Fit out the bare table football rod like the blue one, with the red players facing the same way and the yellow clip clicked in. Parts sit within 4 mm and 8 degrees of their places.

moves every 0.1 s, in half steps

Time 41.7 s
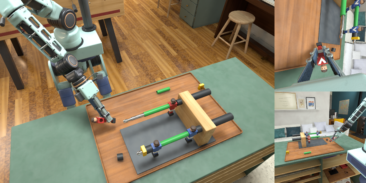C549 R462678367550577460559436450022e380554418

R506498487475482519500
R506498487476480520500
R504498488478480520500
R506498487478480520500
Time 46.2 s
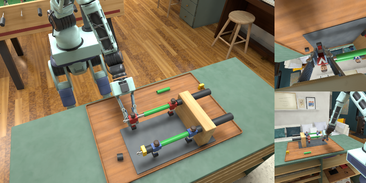C549 R492677364527568431593500537022e441551432

hold
hold
R500498500500500500518
hold
R500500500
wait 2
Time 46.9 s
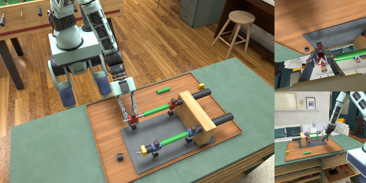C549 R492677364527568431593500537022e441551432

hold
hold
hold
hold
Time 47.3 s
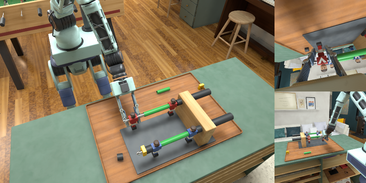C549 R492677364527567431593500537040e441551432

hold
R498494505
R493484516
R486476525503498501500
R481472529510492504500
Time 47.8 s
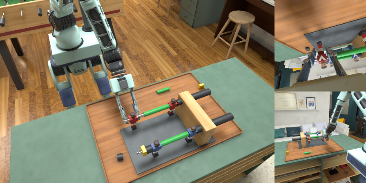C549 R490674367528568432593500538040e439548435

R478474526518484508500
R474482521523478508500
R470492516525474509511
R468496513525474509500
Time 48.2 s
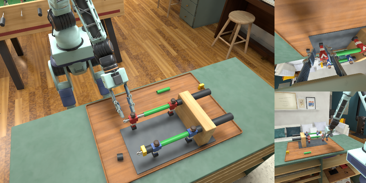C549 R485670372532579448586499552041e428541440

R469498508522472506500
R469500504521470504500
R466502496521470504500
R469504493519468503500
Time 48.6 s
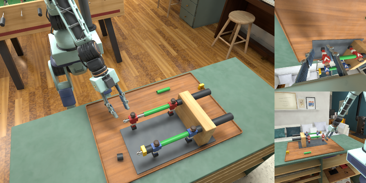C549 R477670373537588469573493568051e415540435

R469506487517466500500
R468506478516466496500
R468506470511466496500
R472508462509464494500e461538447
